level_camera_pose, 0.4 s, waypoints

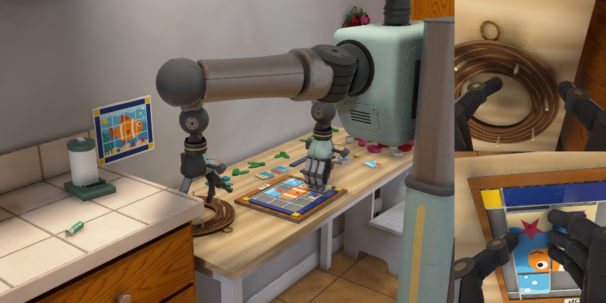R 283 645 1599, -1 100 0, -65 -1 -76, 31, tips 0 -22 144, 23 27 146, 0 27 146, -23 27 146. L -93 589 1333, 1 100 2, -67 2 -74, 60, tips 0 39 145, 23 -101 131, 0 -38 147, -23 -102 129. Base. Camera 1410, -1 32 95, 100 3 0
R571661650499600500435499424031t500500500i500500500m500500500r500500500 L477647583501600502433502426060t500500500i500500500m500500500r500500500 B500500500

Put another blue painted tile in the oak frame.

R571664650499600500435499424016t500510497i500496499m500496499r500494499 L477647583500600502433502426060t500502500i500498498 B500499500
